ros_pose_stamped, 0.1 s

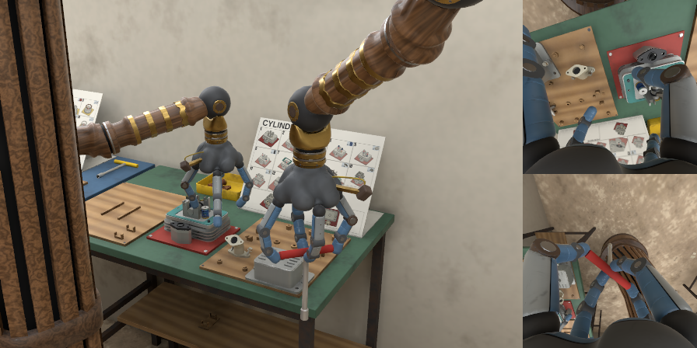R 314 -353 238, 0 0 -100, -91 42 0, 103, tips 0 -61 178, 14 0 178, 0 61 178, -13 0 178. L 472 133 133, 6 4 -100, -77 63 -2, 99, tips 0 65 179, 146 0 157, 0 -53 179, -144 0 159. Base. Camera -441 -1088 807, 61 70 -36, 75 -66 0
right_pose: {position: {x: 0.3137, y: -0.3527, z: 0.2385}, orientation: {x: 0.538, y: -0.843, z: -0.001, w: 0.001}}
right_gripper: {position: 0.1029}
right_thumb: {thumb_x: 0.0000, thumb_y: -0.0610, thumb_z: 0.1779}
right_index: {index_x: 0.0144, index_y: -0.0004, index_z: 0.1778}
right_middle: {middle_x: -0.0001, middle_y: 0.0615, middle_z: 0.1778}
right_ring: {ring_x: -0.0133, ring_y: -0.0002, ring_z: 0.1779}
left_pose: {position: {x: 0.4716, y: 0.1328, z: 0.1330}, orientation: {x: -0.429, y: 0.903, z: 0.007, w: 0.035}}
left_gripper: {position: 0.0990}
left_thumb: {thumb_x: 0.0000, thumb_y: 0.0654, thumb_z: 0.1791}
left_index: {index_x: 0.1463, index_y: -0.0002, index_z: 0.1573}
left_middle: {middle_x: 0.0001, middle_y: -0.0533, middle_z: 0.1793}
left_ring: {ring_x: -0.1443, ring_y: 0.0000, ring_z: 0.1592}
base: {forward: 0.0000, left: 0.0000, turn_left: 0.000}

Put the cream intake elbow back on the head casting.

right_pose: {position: {x: 0.3139, y: -0.3526, z: 0.2389}, orientation: {x: 0.538, y: -0.843, z: -0.002, w: 0.001}}
right_gripper: {position: 0.0882}
right_thumb: {thumb_x: -0.0010, thumb_y: -0.0310, thumb_z: 0.1689}
right_index: {index_x: -0.0197, index_y: -0.0004, index_z: 0.1518}
right_middle: {middle_x: 0.0012, middle_y: 0.0205, middle_z: 0.1638}
right_ring: {ring_x: 0.0197, ring_y: -0.0002, ring_z: 0.1530}
left_pose: {position: {x: 0.4715, y: 0.1094, z: 0.1334}, orientation: {x: -0.355, y: 0.934, z: 0.006, w: 0.039}}
left_gripper: {position: 0.0771}
left_thumb: {thumb_x: 0.0000, thumb_y: 0.0534, thumb_z: 0.1791}
left_index: {index_x: 0.1455, index_y: -0.0002, index_z: 0.1573}
left_middle: {middle_x: 0.0001, middle_y: -0.0402, middle_z: 0.1793}
left_ring: {ring_x: -0.1463, ring_y: 0.0000, ring_z: 0.1578}
base: {forward: 0.0002, left: 0.0000, turn_left: 0.000}
